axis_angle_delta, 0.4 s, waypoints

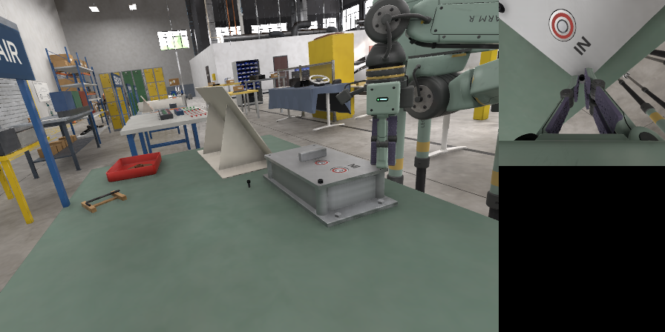R 539 9 953, 0 0 -100, -94 -34 0, 9. Base. Camera 1070 247 1139, -60 -74 -30, -75 65 -12

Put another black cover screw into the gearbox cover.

position: 0.7 -0.1 0.0; rotation: 0.01 0.00 -1.00 55.0; gripper: 0.0
base: 0.0 0.0 0.0
